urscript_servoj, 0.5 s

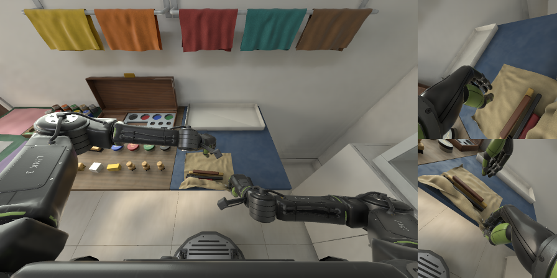R joints 38 46 -86 136 1 -81 87, 323 -98 818, 4 11 -99, 99 9 5, 0, tips 16 45 122, 21 59 125, 5 54 124, -13 53 122, -28 55 109. L joints 84 26 -106 106 42 -53 68, 474 0 877, 1 -1 -100, -86 52 -1, 8, tips 15 -36 124, 21 -58 125, 4 -59 126, -13 -59 122, -28 -61 109. Torso joints 439. Base. Head 0 49. Camera 101 -1 1405, 66 0 -75, 0 -100 0
servoj([0.6688, 0.8092, -1.5074, 2.3712, 0.0248, -1.4210, 1.5150]) # right
rq_move(255) # right
set_thumb([0.016, 0.045, 0.122]) # right
set_index([0.021, 0.059, 0.125]) # right
set_middle([0.005, 0.054, 0.124]) # right
set_ring([-0.013, 0.053, 0.122]) # right
set_little([-0.028, 0.055, 0.109]) # right
servoj([1.4611, 0.4587, -1.8565, 1.8506, 0.7389, -0.9335, 1.1904]) # left
rq_move(234) # left
set_thumb([0.015, -0.036, 0.124]) # left
set_index([0.021, -0.058, 0.125]) # left
set_middle([0.004, -0.059, 0.126]) # left
set_ring([-0.013, -0.059, 0.122]) # left
set_little([-0.028, -0.061, 0.109]) # left
set_torso([0.439])
set_base([0.000, 0.000, 0.0000])
set_head([0.0017, 0.8499])

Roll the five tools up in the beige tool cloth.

servoj([0.6685, 0.8098, -1.5075, 2.3722, 0.0244, -1.4211, 1.5152]) # right
set_thumb([0.016, 0.053, 0.118]) # right
set_index([0.021, 0.051, 0.122]) # right
set_middle([0.005, 0.052, 0.123]) # right
set_little([-0.028, 0.056, 0.109]) # right
servoj([1.3936, 0.3406, -1.8951, 1.6266, 0.7318, -0.7806, 1.0957]) # left
rq_move(232) # left
set_thumb([0.015, -0.035, 0.124]) # left
set_index([0.021, -0.059, 0.125]) # left
set_middle([0.004, -0.059, 0.125]) # left
set_base([0.000, 0.000, -0.0001])
